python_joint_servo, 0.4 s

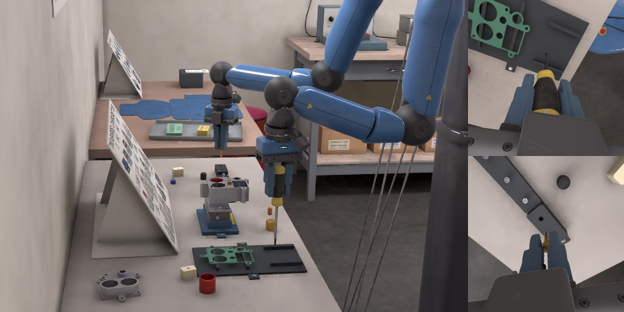R joints 26 13 81 0 -93 -88, 472 -407 101, 0 0 -100, 88 -47 0, 10. L joints 0 -1 112 0 -110 -78, 420 215 178, 0 0 -100, -98 -20 0, 29. Torso joints 845. Base. Camera 749 1764 746, -14 -94 -30, -99 14 2
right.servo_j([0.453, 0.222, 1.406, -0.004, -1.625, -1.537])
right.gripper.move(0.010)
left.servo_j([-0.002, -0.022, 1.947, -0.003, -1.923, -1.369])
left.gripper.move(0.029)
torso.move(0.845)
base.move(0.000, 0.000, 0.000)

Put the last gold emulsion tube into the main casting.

right.servo_j([0.204, 0.145, 1.601, 0.001, -1.747, -1.426])
right.gripper.move(0.000)
left.servo_j([-0.003, -0.022, 1.948, -0.003, -1.923, -1.368])
left.gripper.move(0.000)
